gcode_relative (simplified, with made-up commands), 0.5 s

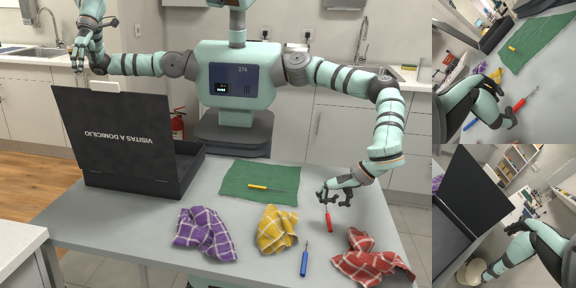R 348 -438 367, 0 0 -100, 100 0 0, 81, tips 13 -10 103, 18 89 104, 3 90 105. L 499 349 51, 0 0 -100, 0 100 0, 16, tips 14 -19 91, 14 -59 92, 6 -37 62. Base. Camera 1305 180 598, -88 -18 -43, -20 98 1

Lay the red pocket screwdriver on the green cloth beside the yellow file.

T2 G91 G1 X3.1 Y-4.7 Z-31.1 A0.0 B0.0 C0.0 S16.0
